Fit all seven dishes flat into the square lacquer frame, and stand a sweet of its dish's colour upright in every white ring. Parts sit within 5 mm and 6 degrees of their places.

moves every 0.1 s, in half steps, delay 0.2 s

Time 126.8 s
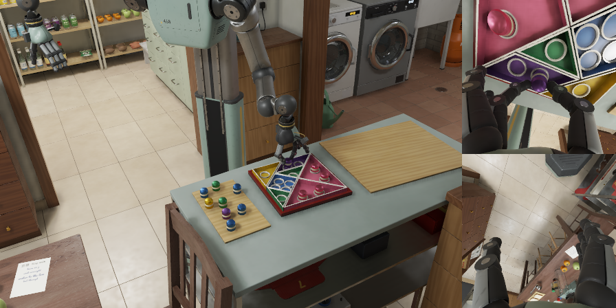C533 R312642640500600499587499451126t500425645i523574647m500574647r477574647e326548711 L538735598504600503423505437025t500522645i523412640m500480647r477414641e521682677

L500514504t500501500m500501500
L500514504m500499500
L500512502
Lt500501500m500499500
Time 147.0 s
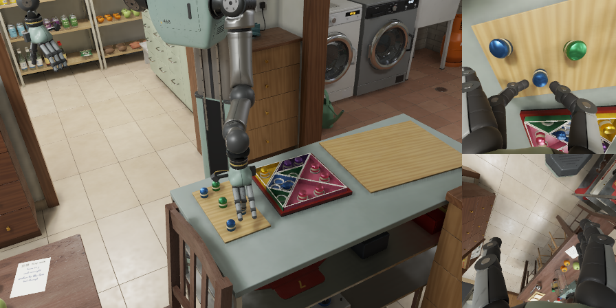C533 R312642640500600499587499451126t500425645i523574647m500574647r477574647e326548712 L493737536502600496483505598033t500526645i523399631m500476647r477398630e498682628

Lt500499499m500503499
Lt500496498i500499499m500508497r500501501
Li500502502r500504504
Lt500495499i500504503r500506505
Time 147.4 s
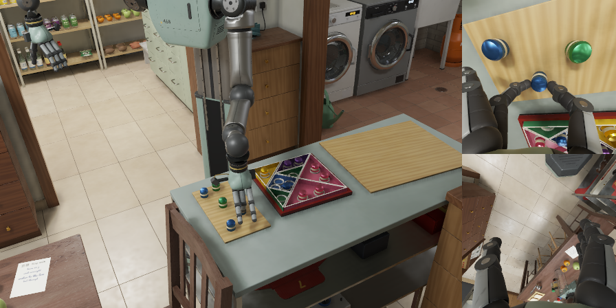C533 R312642640500600499587499451126t500425645i523574647m500574647r477574647e326548712 L493739536502600495483505598026t500523645i523400631m500479648r477398630e497682628

L502500502i500504503r500506505
L502496502t500495499r500505504
L502480502i500505503r500505503
L506460503
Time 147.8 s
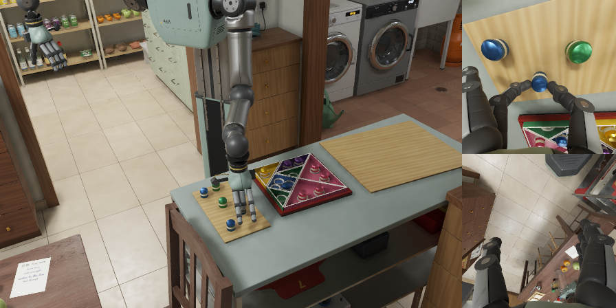C533 R312642640500600499587499451126t500425645i523574647m500574647r477574647e326548712 L493740536502600495483505598025t500523645i523404635m500480647r477403634e497682628

L527446523i500505503r500503502
L550442549500502502500i500505503r500506503
L572460572
L586484585
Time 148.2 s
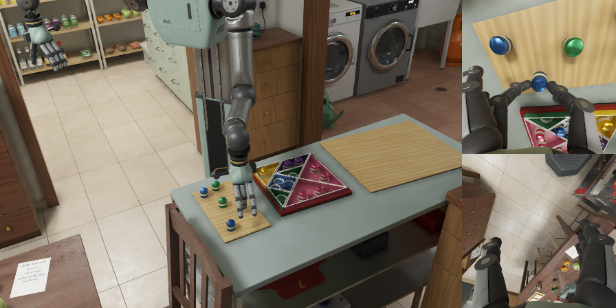C533 R312642640500600499587499451126t500425645i523574647m500574647r477574647e326548712 L495732538502600495483505598025t500523645i523409638m500480647r477408637e500683630

L593498590
L590504589502500500500
L570520573
L550532551502500500500
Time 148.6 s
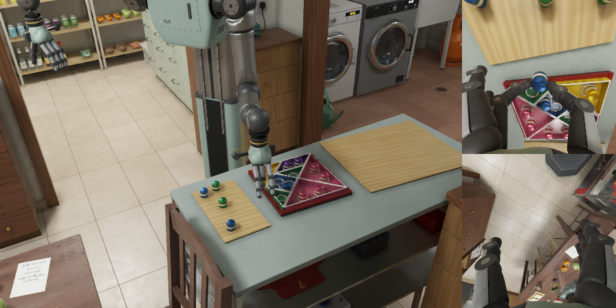C533 R312642640500600499587499451126t500425645i523574647m500574647r477574647e326548712 L512727555501600495484505599025t500523645i523413640m500480647r477414640e504686646

L527536525
L509534509
L502520500
L500506500
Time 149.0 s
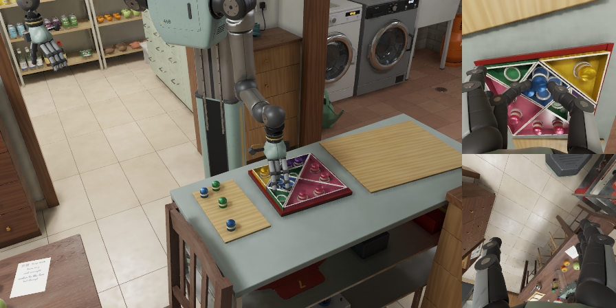C533 R312642640500600499587499451126t500425645i523574647m500574647r477574647e326548712 L524733567501600496484504599025t500523645i523413640m500480647r477414640e501687655

hold
hold
L502504502t500496499m500505499
L504510502t500499500m500502500
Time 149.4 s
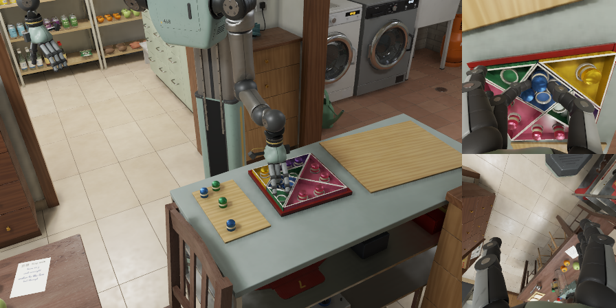C533 R312642640500600499587499451126t500425645i523574647m500574647r477574647e326548712 L524736567501600496484504599025t500523645i523413640m500480647r477414640e501687656

L502512502t500501500m500499500
L500508502
Lt500501500
L502498502t500501500m500499500
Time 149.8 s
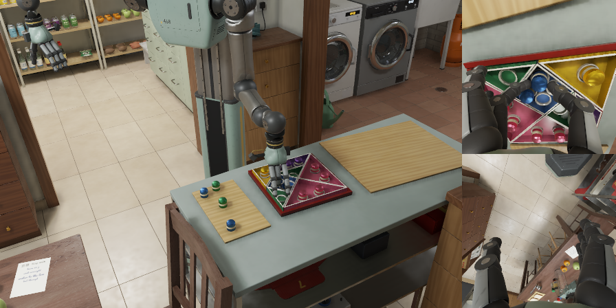C533 R312642640500600499587499451126t500425645i523574647m500574647r477574647e326548712 L524738567501600496484504599027t500524645i523413640m500479647r477414640e501687656

L502482502t500503500m500497500
L498468496t500507500i500495497m500493500r500495497
L477466470t500505500i500490493r500491495
L455472441i500489492r500491494
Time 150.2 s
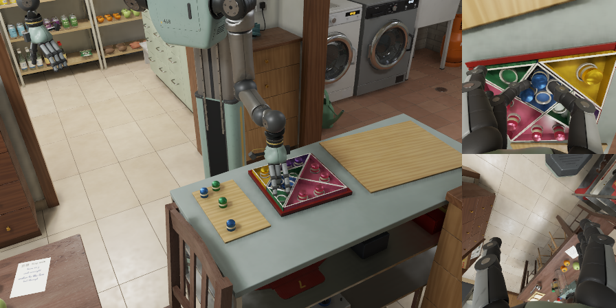C533 R312642640500600499587499451126t500425645i523574647m500574647r477574647e326548712 L524735567501600496484504599031t500526645i523413640m500477647r477414640e501687656

L441484422i500490493r500491494
L432492411r500492494
L428496411i500496497r500494495
L428498413r500497497
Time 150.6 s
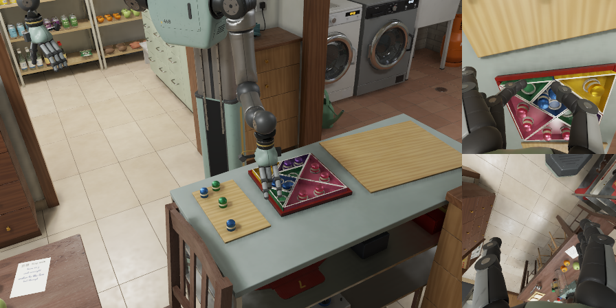C533 R312642640500600499587499451126t500425645i523574647m500574647r477574647e326548712 L513731553501600496484504599040t500530645i523400631m500472647r477403633e504686646

L428496413i500499499r500498498
L428496411
L430500413
L432504417498498500500
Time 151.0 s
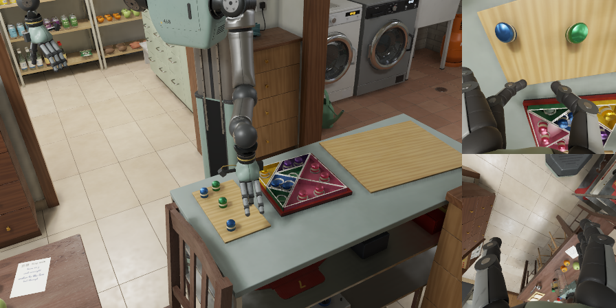C533 R312642640500600499587499451126t500425645i523574647m500574647r477574647e326548712 L497731533502600497484504599041t500530645i523398630m500472647r477398629e500682627

L451510439i500498498
L470514465
L486510485
hold
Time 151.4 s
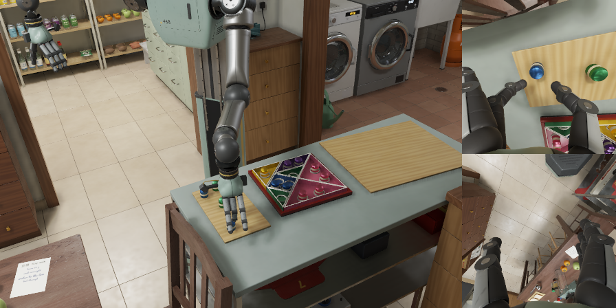C533 R312642640500600499587499451126t500425645i523574647m500574647r477574647e326548712 L485733517502600497483504598041t500530645i523399631m500472647r477398629e493673610

hold
hold
L502514502t500497500i500498498m500503500
L502528502500502500500t500494500m500506500
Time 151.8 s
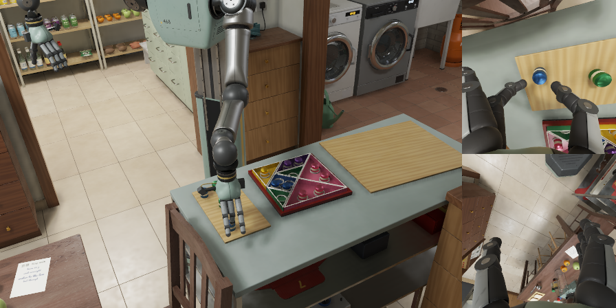C533 R312642640500600499587499451126t500425645i523574647m500574647r477574647e326548712 L484734516502600496483504598041t500530645i523399631m500472647r477398629e491672608

L500528502
L500522502t500494500i500498498m500506500
L502510502t500494500m500506500
L502502502t500494500m500506500
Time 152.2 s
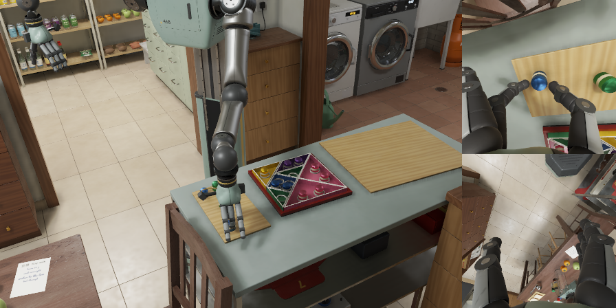C533 R312642640500600499587499451126t500425645i523574647m500574647r477574647e326548712 L483739516502600496484504599031t500525645i523399631m500477647r477398629e491672608

Lt500498499m500504499
Lt500495498i500500499m500508497r500503503
Lt500496498i500503502r500505504
Lt500494498i500504503m500509497r500506505
L502494502i500502502r500506505
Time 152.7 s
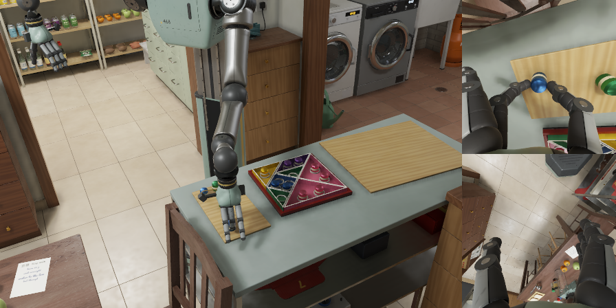C533 R312642640500600499587499451126t500425645i523574647m500574647r477574647e326548712 L484740516502600496484504599026t500523645i523400632m500479647r477398629e491672608

L502480502m500508498r500506505
L507462505i500499499r500507505
L520446520500494500500
L539440540500490500500
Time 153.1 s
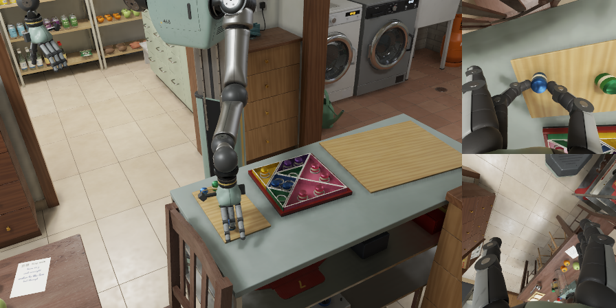C533 R312642640500600499587499451126t500425645i523574647m500574647r477574647e326548712 L484739516502600496484504599025t500522645i523406637m500480647r477405635e491672608

L561456564500484500500i500503502r500504502
L578480582500478502500
L582496587500476502500
L584500587502478500500i500503502r500501501
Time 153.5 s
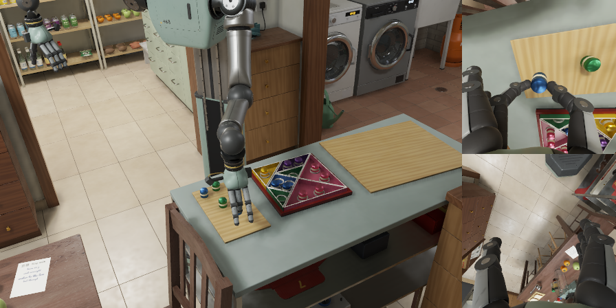C533 R312642640500600499587499451126t500425645i523574647m500574647r477574647e326548712 L492727524502600495476505597025t500522645i523407637m500480647r477411639e497677616

L586500587502478500500
L584500587502476500500
L584502589502476500500e536512570
L584500587500478500500
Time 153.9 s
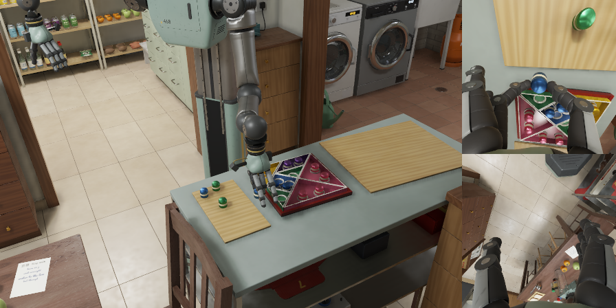C533 R312642640500600499587499451126t500425645i523574647m500574647r477574647e326548712 L510727543502600495460505592025t500522645i523410639m500480647r477413640e505684633

L584502585500476498500
L580506584502478498500
L561520564502484500500
L539534540502488500500
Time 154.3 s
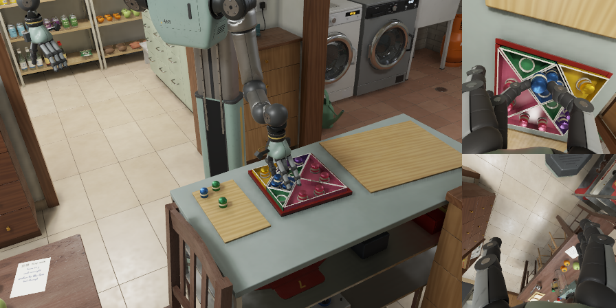C533 R312642640500600499587499451126t500425645i523574647m500574647r477574647e326548712 L528727562503600496444505583025t500522645i523411640m500480647r477413641e511686650

L518538520
L505534506
L500520500
hold
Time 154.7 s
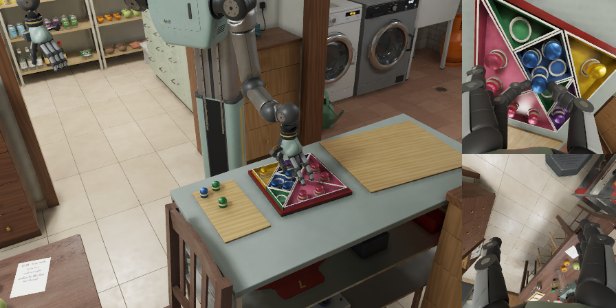C533 R312642640500600499587499451126t500425645i523574647m500574647r477574647e326548712 L537733572503600497436504577025t500522645i523411640m500480647r477413641e508687657

hold
hold
L502504502t500496499m500506498
L502512502t500499500m500502500
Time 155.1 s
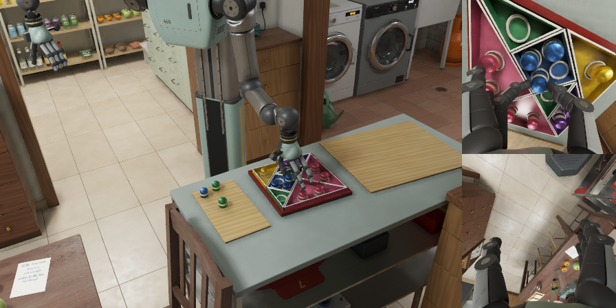C533 R312642640500600499587499451126t500425645i523574647m500574647r477574647e326548712 L537736572503600497437505577025t500522645i523411640m500480647r477413641e507687657

L500512502t500501500m500499500
L500508502
Lt500501500m500499500
L502498502t500501500
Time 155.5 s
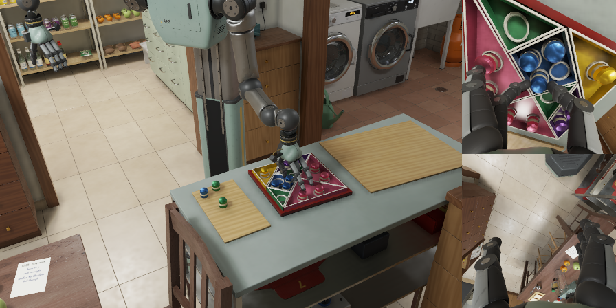C533 R312642640500600499587499451126t500425645i523574647m500574647r477574647e326548712 L537738572503600497437504577027t500523645i523411640m500479647r477413641e506687657

L502482502t500503500m500497500
L496466498t500507500i500496497m500493500r500495497
L466464486500504500500i500491494m500494499r500490493
L432470471500508500500i500490492r500488491
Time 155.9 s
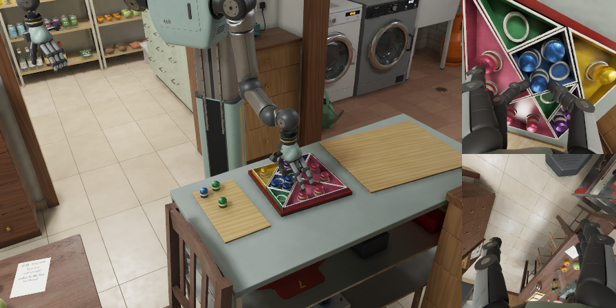C533 R312642640500600499587499451126t500425645i523574647m500574647r477574647e326548712 L537737572504600497437505577030t500524645i523411640m500477647r477413641e506687657

L407482460500510500500i500491493r500490492
L394492455500512502500r500493494
L392496454498514502500i500497497
L392498456498514502500i500499499r500497498
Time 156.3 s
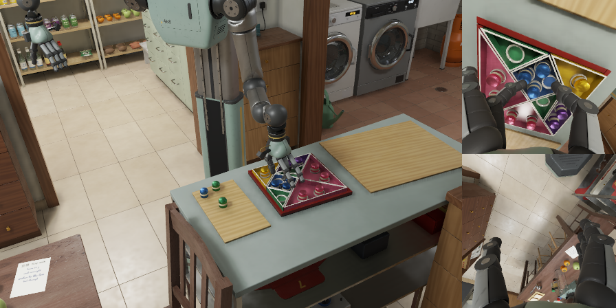C533 R312642640500600499587499451126t500425645i523574647m500574647r477574647e326548712 L524731566504600497441505580041t500530645i523401632m500472646r477402633e511686655

L392498456500514500500i500499499
L392498456500514500500
L394500455498512502500i500496497
L399502457498512502500
